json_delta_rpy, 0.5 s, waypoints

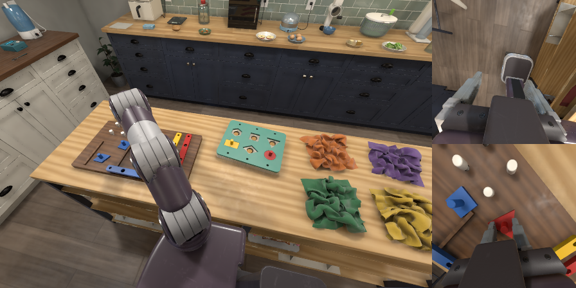R 441 -566 55, 17 -12 -98, -56 -83 0, 36. L 317 231 186, 0 0 -100, 0 -100 0, 94. Base. Head -78 51. Camera -43 -76 752, 13 -61 -78, -98 -21 0

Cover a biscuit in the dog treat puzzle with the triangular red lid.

{"right": {"position": {"x": -0.3, "y": -0.2, "z": 2.7}, "grip": 0.08}, "left": {"position": {"x": 0.1, "y": -0.1, "z": 0.0}}, "base": {"forward": 0.3, "left": 0.0, "turn_left": 0.0}}
